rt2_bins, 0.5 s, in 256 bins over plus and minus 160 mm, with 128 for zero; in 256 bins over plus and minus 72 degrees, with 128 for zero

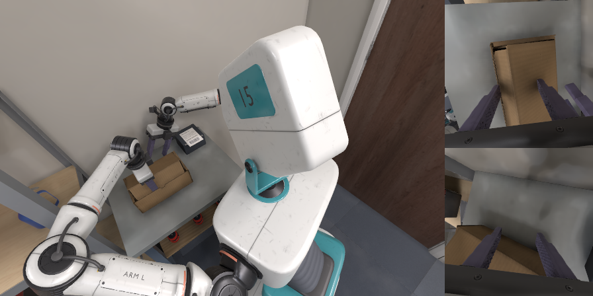R 636 -18 82, 26 44 -86, -13 -87 -48, 69. L 518 105 128, 28 -9 -96, 91 -31 29, 74. Base. Camera -46 258 762, 47 -50 -73, -80 -58 -12

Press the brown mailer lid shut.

0 102 59 166 83 118 167 140 124 129 120 137 154 129 109 128 128 128
